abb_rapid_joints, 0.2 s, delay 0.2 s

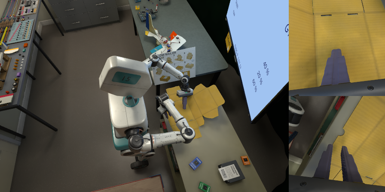R joints 81 5 -95 110 -106 98 -8, 330 10 48, 15 -15 -98, 91 41 8, 20. L joints 76 37 -94 82 -66 58 -50, 489 66 19, -10 -56 -82, -99 -6 16, 0. Torso joints 342. Base. Camera 106 -502 1303, 5 51 -86, 98 -20 -7
T_ROB_R: MoveAbsJ [81.4,4.5,-95.4,109.9,-106.2,97.7,-7.9], vmax, fine, tool0;
T_ROB_R: g_MoveTo 20.1;
T_ROB_L: MoveAbsJ [76.4,36.6,-94.2,81.7,-66.3,58.4,-50.3], vmax, fine, tool0;
T_ROB_L: g_MoveTo 0.0;
Set_torso [341.7];
Set_base [0.0,0.0,0.0];

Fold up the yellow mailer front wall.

T_ROB_R: MoveAbsJ [78.0,11.6,-90.0,110.9,-100.4,95.1,-1.0], vmax, fine, tool0;
T_ROB_R: g_MoveTo 7.1;
T_ROB_L: MoveAbsJ [75.3,35.6,-95.0,80.4,-67.4,57.3,-50.6], vmax, fine, tool0;
T_ROB_L: g_MoveTo 0.3;
Set_torso [340.5];
